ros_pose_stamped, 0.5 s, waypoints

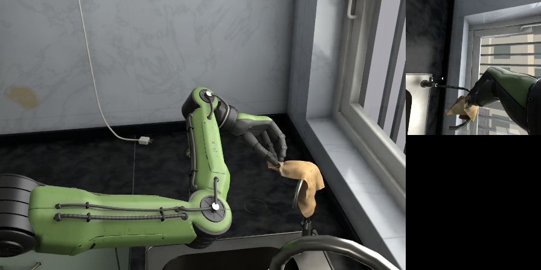R 380 -674 284, -59 -50 -64, 63 -78 3, 0, tips 15 39 126, 22 50 125, 4 48 127, -12 47 122. Camera -504 -424 883, 86 -8 -51, -11 -99 -3
pose: {position: {x: 0.3796, y: -0.6741, z: 0.2838}, orientation: {x: 0.856, y: 0.295, z: -0.396, w: 0.154}}
gripper: {position: 0.0000}
thumb: {thumb_x: 0.0145, thumb_y: 0.0395, thumb_z: 0.1258}
index: {index_x: 0.0221, index_y: 0.0498, index_z: 0.1254}
middle: {middle_x: 0.0035, middle_y: 0.0485, middle_z: 0.1267}
ring: {ring_x: -0.0125, ring_y: 0.0472, ring_z: 0.1220}

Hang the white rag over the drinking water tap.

pose: {position: {x: 0.3586, y: -0.7020, z: 0.2158}, orientation: {x: 0.871, y: 0.250, z: -0.401, w: 0.133}}
thumb: {thumb_x: 0.0159, thumb_y: 0.0538, thumb_z: 0.1214}
index: {index_x: 0.0202, index_y: 0.0404, index_z: 0.1220}
middle: {middle_x: 0.0042, middle_y: 0.0437, middle_z: 0.1240}
ring: {ring_x: -0.0125, ring_y: 0.0479, ring_z: 0.1220}
